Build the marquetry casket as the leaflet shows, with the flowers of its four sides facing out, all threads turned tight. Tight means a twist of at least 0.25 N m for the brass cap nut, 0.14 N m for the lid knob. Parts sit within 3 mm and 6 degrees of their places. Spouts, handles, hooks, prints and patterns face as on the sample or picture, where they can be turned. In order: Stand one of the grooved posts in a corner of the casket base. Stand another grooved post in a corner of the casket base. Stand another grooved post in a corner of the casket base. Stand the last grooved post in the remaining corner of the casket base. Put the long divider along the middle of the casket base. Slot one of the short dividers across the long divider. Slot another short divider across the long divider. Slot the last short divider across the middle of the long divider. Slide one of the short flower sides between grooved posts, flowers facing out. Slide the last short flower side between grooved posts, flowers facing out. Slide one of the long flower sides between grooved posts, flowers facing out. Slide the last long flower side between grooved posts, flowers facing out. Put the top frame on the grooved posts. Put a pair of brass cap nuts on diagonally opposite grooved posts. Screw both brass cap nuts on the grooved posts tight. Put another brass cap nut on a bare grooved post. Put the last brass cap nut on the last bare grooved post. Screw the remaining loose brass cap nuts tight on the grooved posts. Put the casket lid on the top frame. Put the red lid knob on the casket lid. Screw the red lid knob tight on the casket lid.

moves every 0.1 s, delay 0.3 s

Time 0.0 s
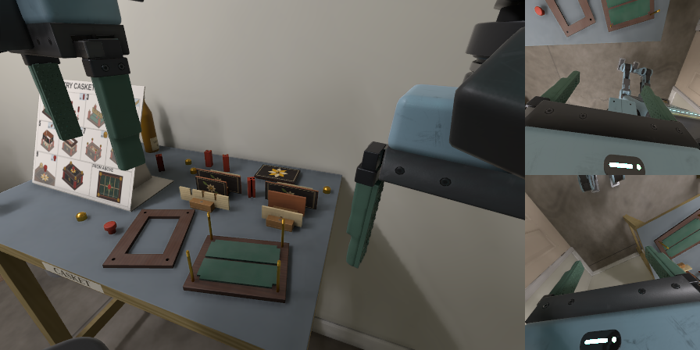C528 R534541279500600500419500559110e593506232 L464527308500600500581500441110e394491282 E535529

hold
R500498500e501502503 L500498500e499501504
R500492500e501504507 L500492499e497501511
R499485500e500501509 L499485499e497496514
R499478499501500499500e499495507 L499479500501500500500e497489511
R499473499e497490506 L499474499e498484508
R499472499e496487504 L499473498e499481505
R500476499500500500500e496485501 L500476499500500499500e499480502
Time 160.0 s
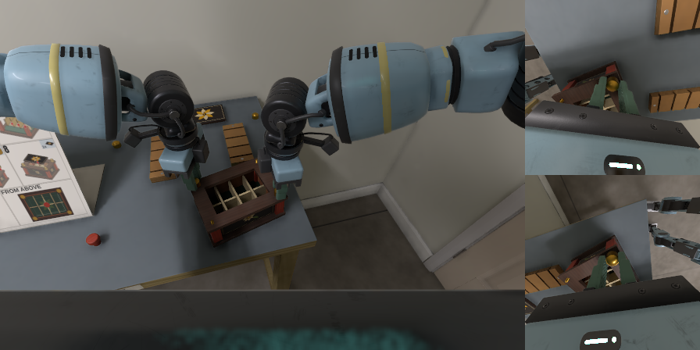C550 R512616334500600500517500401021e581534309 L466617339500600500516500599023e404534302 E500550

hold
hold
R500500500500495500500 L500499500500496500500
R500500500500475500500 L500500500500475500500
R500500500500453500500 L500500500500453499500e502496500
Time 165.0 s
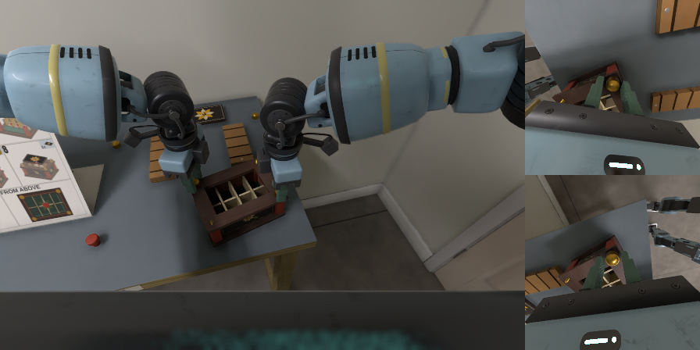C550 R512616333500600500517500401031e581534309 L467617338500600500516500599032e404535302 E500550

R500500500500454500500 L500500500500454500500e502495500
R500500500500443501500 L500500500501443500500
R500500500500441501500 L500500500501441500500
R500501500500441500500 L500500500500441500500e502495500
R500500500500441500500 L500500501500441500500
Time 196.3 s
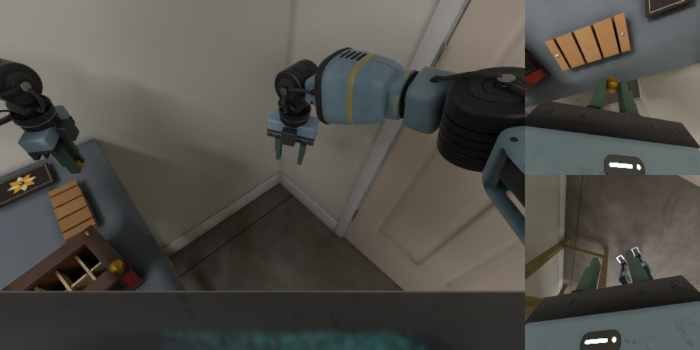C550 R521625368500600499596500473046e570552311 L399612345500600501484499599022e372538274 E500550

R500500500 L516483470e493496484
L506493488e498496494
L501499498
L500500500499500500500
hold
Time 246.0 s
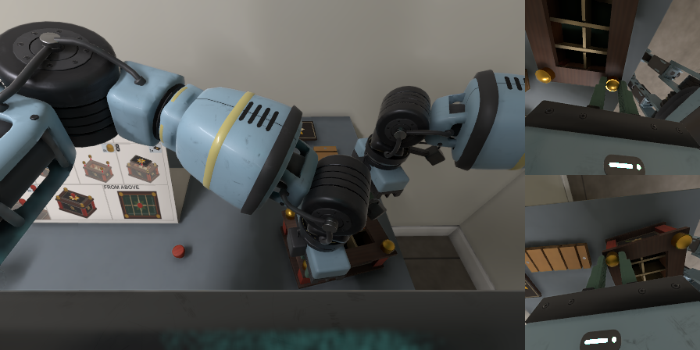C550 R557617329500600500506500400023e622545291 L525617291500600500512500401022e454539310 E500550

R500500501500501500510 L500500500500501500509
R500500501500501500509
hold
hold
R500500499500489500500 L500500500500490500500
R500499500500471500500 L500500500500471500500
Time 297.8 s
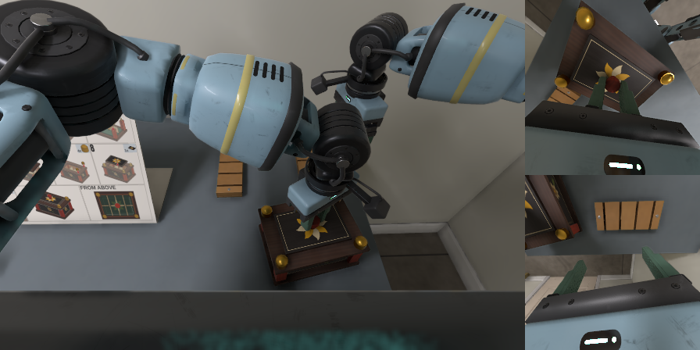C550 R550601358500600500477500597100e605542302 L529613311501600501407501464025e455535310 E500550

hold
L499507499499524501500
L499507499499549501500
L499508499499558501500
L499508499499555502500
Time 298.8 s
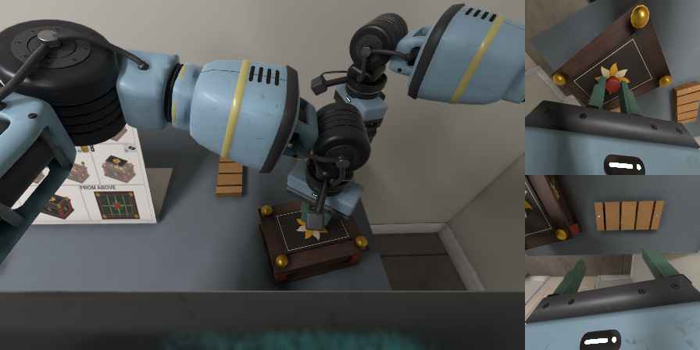C550 R550601357500600500477500597100e605542302 L529613311501600500419501558025e454538310 E500550

L499508499500549501500e502503500
L498508499500558502500
L498508499500555502500
L498508500500535501500
L498508500500514501500
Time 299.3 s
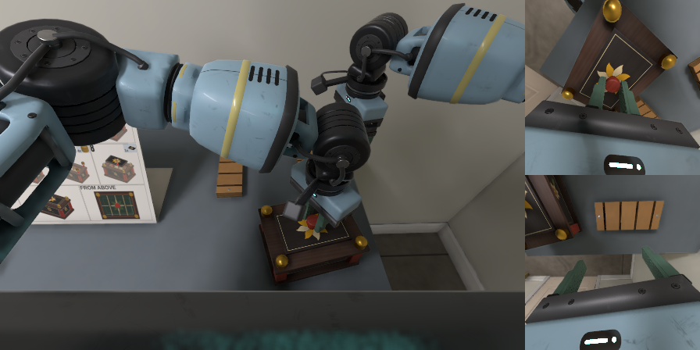C550 R550601358500600500477500597100e605542302 L529613311501600500462500592025e454539310 E500550

hold
hold
L498507500500525501500
L498507500500544501500
L498507500500535501500
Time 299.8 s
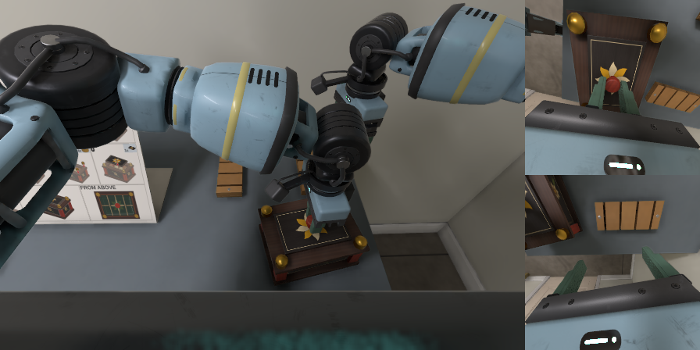C550 R550601358500600500477500597100e605542302 L529613311501600500491500600024e454540311 E500550

hold
L499506501
hold
hold
L499503500
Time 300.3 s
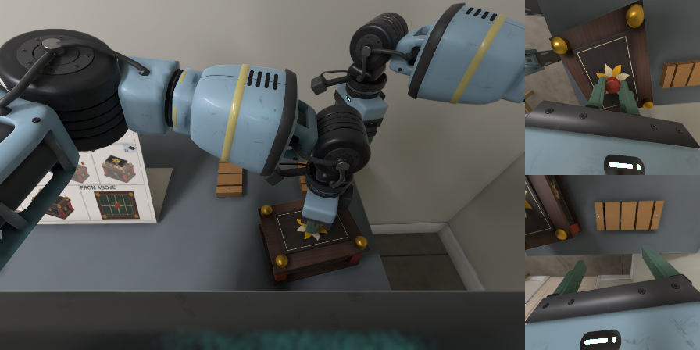C550 R550601358500600500477500597100e605542302 L529614311501600501532499595025e454540311 E500550

L499501500499503501514
L499500500
L500499500500501500500
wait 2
L500501500
L500500500
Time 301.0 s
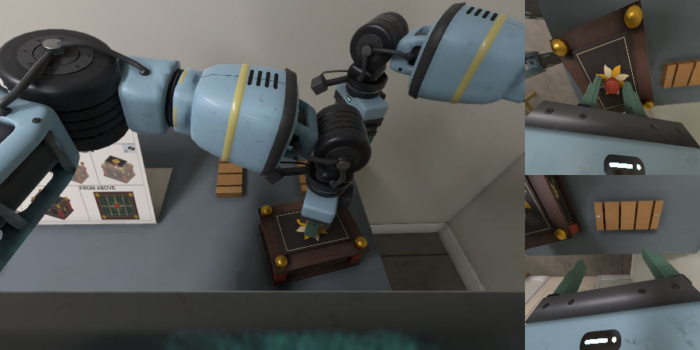C550 R550601357500600500477500597100e605541302 L529613311500600500533500594039e453540310 E500550

L500492500
L498483500
L490474500
L480468499
L472464500
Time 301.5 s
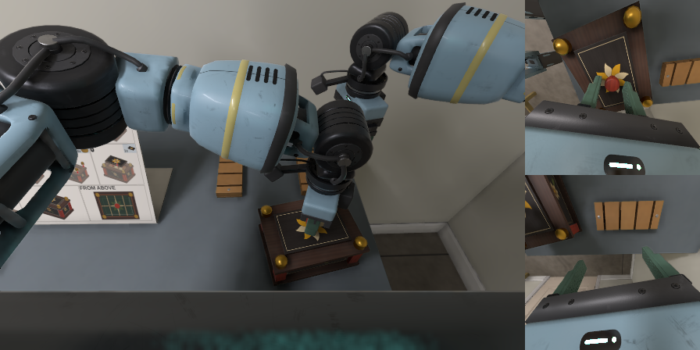C550 R550601357500600500477500597100e605541302 L529610311500600500533500594039e453538310 E500550

L470466500
L481479500
L494493500
hold
hold
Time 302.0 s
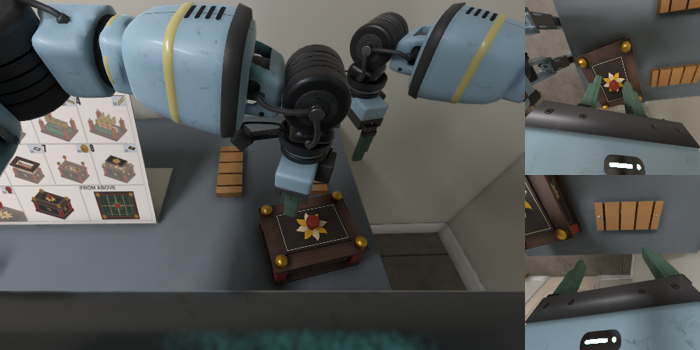C550 R550601358500600500477500597100e605541302 L517594311500600501533499594039e440529310 E500550

hold
hold
hold
hold
hold
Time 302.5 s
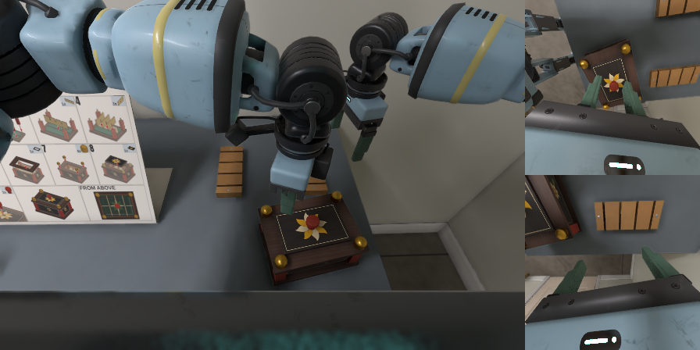C550 R550601357500600500477500597100e605542302 L516593311500600500533500594039e440529310 E500550

hold
hold
hold
hold
hold
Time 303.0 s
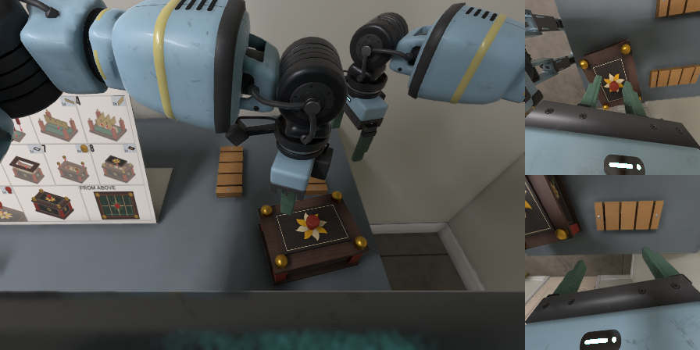C550 R550601357500600500477500597100e605542302 L516593311500600500533500594039e440529310 E500550

hold
hold
hold
hold
hold
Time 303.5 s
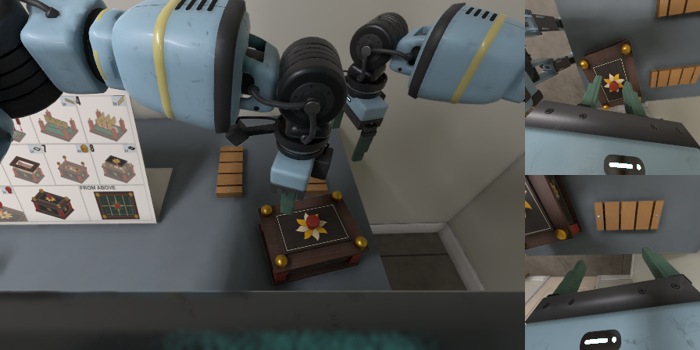C550 R550601357500600500477500597100e605542302 L516594311500600500533500594039e440529310 E500550

done
